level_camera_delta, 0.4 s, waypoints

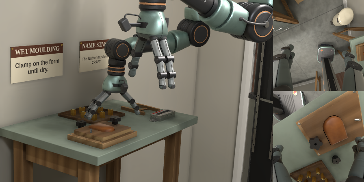R -63 407 1521, -3 100 -1, -86 -3 -51, 126, tips 0 -97 131, 12 96 133, -12 95 134. L 36 174 1019, 0 100 0, -51 0 86, 126, tips 0 75 145, 12 -74 147, -12 -74 147. Base. Camera 469, 1 20 98, 100 -5 0

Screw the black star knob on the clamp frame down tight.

R441485455484500526500t500495495i500506495m500508495 L500500500500500500500 B500500500
